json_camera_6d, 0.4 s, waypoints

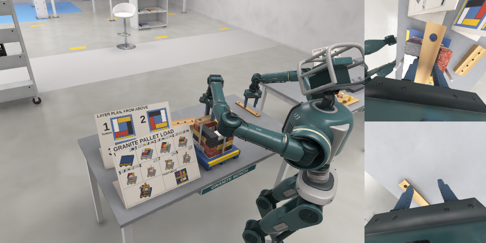R 480 -112 1875, -7 83 56, -98 5 -18, 62. L 147 -25 1404, -6 83 55, -55 -49 68, 35. Base. Camera 1034, 5 -83 -56
{"right": {"position": [0.480, -0.112, 1.875], "rotation": [0.177, 0.560, -0.809, -0.982, 0.046, -0.184], "gripper": 0.062}, "left": {"position": [0.147, -0.025, 1.404], "rotation": [-0.834, 0.263, -0.486, -0.549, -0.489, 0.678], "gripper": 0.035}, "base": [0.000, 0.000, 0.000]}

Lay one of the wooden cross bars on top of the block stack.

{"right": {"position": [0.520, -0.125, 1.966], "rotation": [0.514, 0.512, -0.689, -0.856, 0.249, -0.454], "gripper": 0.062}, "left": {"position": [0.151, -0.026, 1.420], "rotation": [-0.834, 0.264, -0.485, -0.549, -0.490, 0.677], "gripper": 0.000}, "base": [0.000, 0.000, 0.000]}
